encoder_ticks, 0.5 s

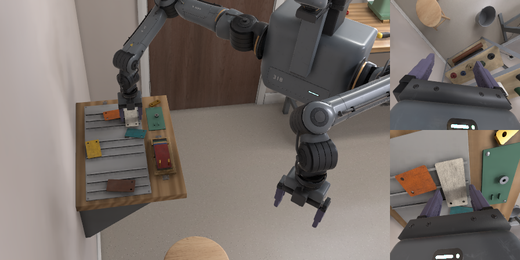R joints 76 97 -107 98 -59 -3 46, 268 -605 24, 0 0 -100, -70 71 0, 65. L joints 135 14 -138 69 -77 52 132, 584 219 412, 0 0 -100, 0 100 0, 94. Torso joints 586. Base. Camera 1282 328 1331, -60 -37 -71, -56 83 5
2916,3152,826,3168,1373,2018,2568,65,3584,2207,480,2835,1171,2639,3552,94,586,0,0,2048

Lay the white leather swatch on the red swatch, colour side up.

2910,3146,821,3162,1386,2019,2568,50,3584,2207,480,2835,1171,2639,3552,94,586,0,0,2048
